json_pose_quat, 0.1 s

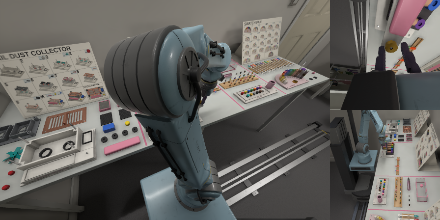R 312 -151 120, -1 -1 -100, 88 47 -1, 32. Base. Camera 13 155 502, 61 -26 -75, -38 -92 0
{"arm": {"position": [0.312, -0.151, 0.120], "rotation": [0.001, -0.516, -0.857, 0.006], "gripper": 0.032}, "base": [0.000, 0.000, 0.000]}

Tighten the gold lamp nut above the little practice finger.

{"arm": {"position": [0.314, -0.157, 0.128], "rotation": [0.004, -0.343, -0.939, 0.007], "gripper": 0.036}}
